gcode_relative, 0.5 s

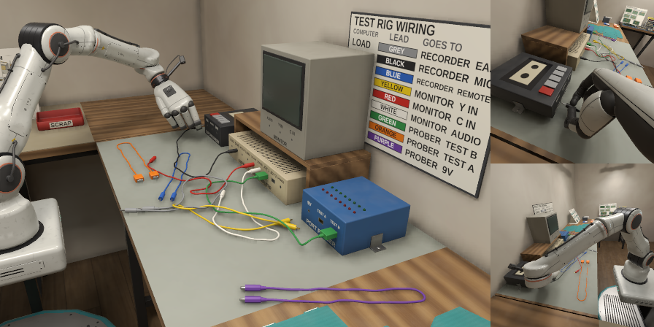R 672 260 32, 42 1 -91, 0 -100 -1, 0, tips 25 52 154, 26 78 156, 9 64 88, -14 61 79, -31 60 71. Base. Camera 223 -1093 519, 39 83 -40, 90 -43 0

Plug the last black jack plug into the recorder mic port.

G91 G1 X-0.7 Y-0.4 Z0.7
